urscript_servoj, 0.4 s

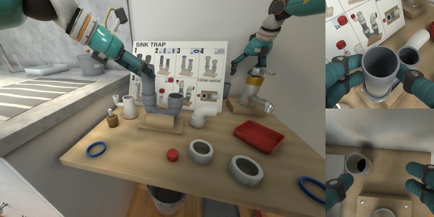R joints 63 75 -52 69 -105 67 -58, 596 -540 141, 39 -16 -91, -38 -92 0, 62, tips 0 -41 146, 12 39 147, -12 39 147. L joints 68 31 -44 88 -100 57 -110, 539 -87 184, 20 -76 -61, -97 -26 1, 34, tips 0 26 145, 12 -25 147, -12 -25 147. Torso joints 479. Base. Head -18 30. Camera 194 -28 258, 83 -27 -49, -31 -95 0
servoj([1.1082, 1.3137, -0.9025, 1.2006, -1.8383, 1.1616, -1.0074]) # right
rq_move(129) # right
set_thumb([0.000, -0.041, 0.146]) # right
set_index([0.012, 0.039, 0.147]) # right
set_middle([-0.012, 0.039, 0.147]) # right
servoj([1.1795, 0.5362, -0.7683, 1.5299, -1.7533, 0.9931, -1.9155]) # left
rq_move(187) # left
set_thumb([0.000, 0.026, 0.145]) # left
set_index([0.012, -0.025, 0.147]) # left
set_middle([-0.012, -0.025, 0.147]) # left
set_torso([0.479])
set_base([0.000, 0.000, 0.0000])
set_head([-0.3102, 0.5175])

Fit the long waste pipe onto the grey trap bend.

servoj([1.1537, 1.1888, -0.9336, 1.0856, -1.8959, 1.1434, -0.9999]) # right
rq_move(154) # right
set_thumb([0.000, -0.036, 0.146]) # right
set_index([0.012, 0.035, 0.147]) # right
set_middle([-0.012, 0.035, 0.147]) # right
servoj([1.1781, 0.5361, -0.7695, 1.5300, -1.7542, 0.9934, -1.9149]) # left
rq_move(157) # left
set_thumb([0.000, 0.036, 0.145]) # left
set_index([0.012, -0.034, 0.147]) # left
set_middle([-0.012, -0.035, 0.147]) # left
set_base([0.000, 0.000, -0.0001])
